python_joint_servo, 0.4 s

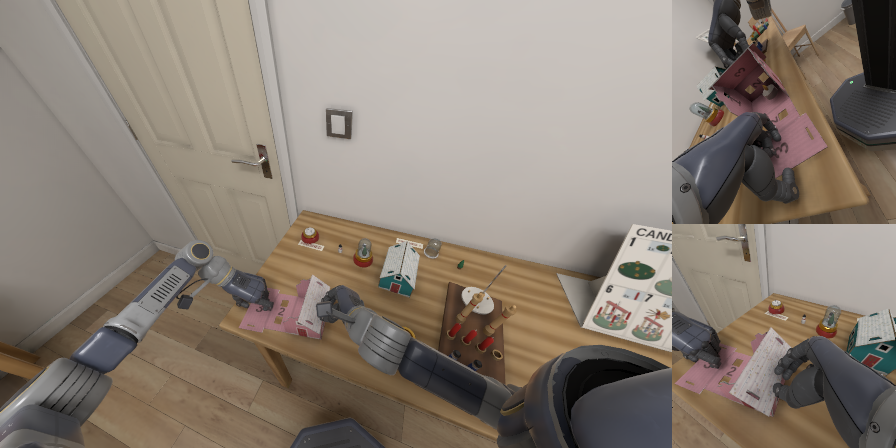R joints 73 28 -120 127 -7 -74 90, 388 -32 888, 19 52 -83, 94 -33 0, 11, tips 15 34 124, 24 59 125, 6 60 126, -10 41 66, -21 39 59. L joints 41 56 -77 62 94 -87 -96, 476 164 797, -2 -6 -100, 35 94 -6, 28, tips 16 -17 106, 16 -77 107, 6 -43 74, -10 -40 66, -21 -39 60. Torso joints 570. Base. Camera 114 -13 1438, 73 -12 -67, -17 -99 0
right.servo_j([1.271, 0.483, -2.101, 2.223, -0.124, -1.285, 1.569])
right.gripper.move(0.011)
right.move_thumb(0.015, 0.034, 0.124)
right.move_index(0.024, 0.059, 0.125)
right.move_middle(0.006, 0.060, 0.126)
right.move_ring(-0.010, 0.041, 0.066)
right.move_little(-0.021, 0.039, 0.059)
left.servo_j([0.719, 0.970, -1.338, 1.075, 1.646, -1.511, -1.670])
left.gripper.move(0.028)
left.move_thumb(0.016, -0.017, 0.106)
left.move_index(0.016, -0.077, 0.107)
left.move_middle(0.006, -0.043, 0.074)
left.move_ring(-0.010, -0.040, 0.066)
left.move_little(-0.021, -0.039, 0.060)
torso.move(0.570)
base.move(0.000, 0.000, 0.000)

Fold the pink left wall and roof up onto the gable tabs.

right.servo_j([1.270, 0.481, -2.097, 2.223, -0.121, -1.286, 1.566])
right.move_thumb(0.015, 0.034, 0.125)
left.servo_j([0.711, 0.960, -1.338, 1.085, 1.644, -1.507, -1.651])
left.move_thumb(0.016, -0.017, 0.107)
left.move_index(0.016, -0.077, 0.108)
left.move_little(-0.021, -0.039, 0.059)
